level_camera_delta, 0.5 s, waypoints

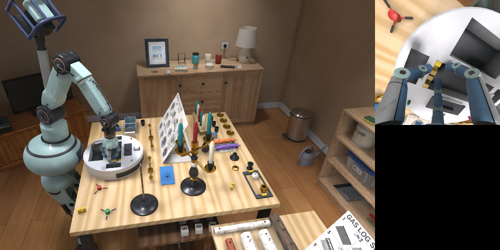R -419 985 1205, -13 99 1, -15 -3 99, 31, tips 0 -21 145, 21 14 148, -21 14 147. Base. Camera 1080, 1 53 85, 100 -2 0

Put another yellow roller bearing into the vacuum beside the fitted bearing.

R497486483500502500504t500494501i500499499m499499499 B500500500
